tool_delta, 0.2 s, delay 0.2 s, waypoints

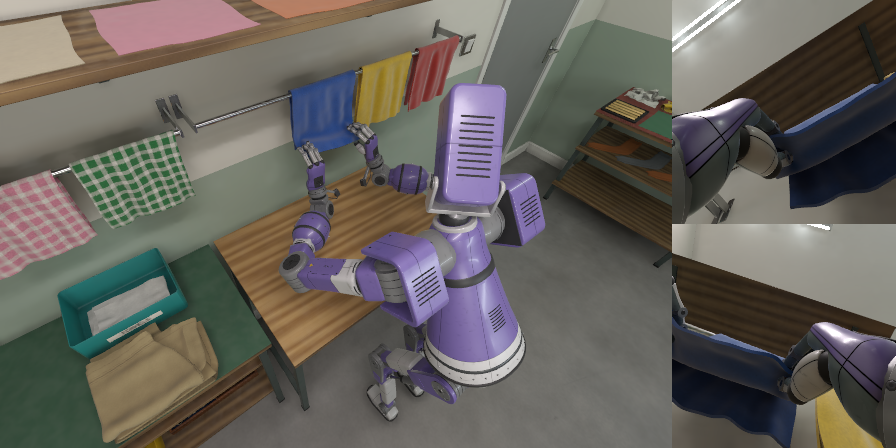R 63 663 1023, -78 -45 44, 28 -88 -39, 0, tips 15 48 120, 20 58 126, 5 56 125, -12 51 121. L -84 662 916, -47 -48 74, -25 88 41, 0, tips 18 -48 121, 21 -60 126, 5 -51 123, -13 -51 122. Base. Camera 1052, 2 75 66, 100 -2 0

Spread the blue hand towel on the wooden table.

R503561488526500510500t505525486i499476489m500490495r500500500 L502440490473501500500t502474485i499524489m500507497r500500500 B500500500
